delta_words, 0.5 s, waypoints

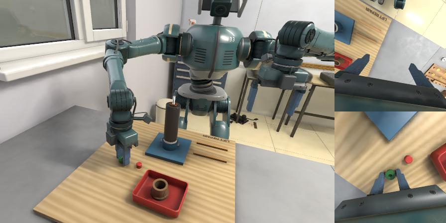R -118 426 484, -1 100 1, 67 1 -74, 32. L 325 226 506, 0 100 0, 100 0 -10, 110. Base. Camera 456, 3 45 89, 100 -7 0

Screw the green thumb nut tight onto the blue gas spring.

R up 10 ccw 1 close 31 L right 0 B500500500
